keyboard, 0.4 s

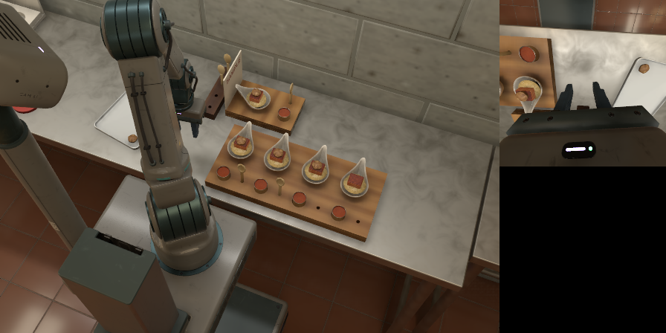R -182 1174 851, 1 100 1, -97 1 25, 38. Base. Camera 1279, -1 85 53, 100 1 0

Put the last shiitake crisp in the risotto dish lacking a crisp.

> a107 f35 w29 e12
